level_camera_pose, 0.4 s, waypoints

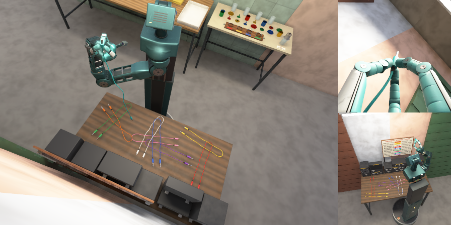R -197 487 528, 17 -77 -61, -81 -46 35, 8, tips 0 -13 151, 9 5 151, -12 7 152. Base. Camera 1374, 10 88 47, 99 -11 0
R451622382517423439419454535008t500500500i500500500m500500500 B500500500

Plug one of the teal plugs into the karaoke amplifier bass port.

R418633396484428432427463557000t499515492i482490489m517488489
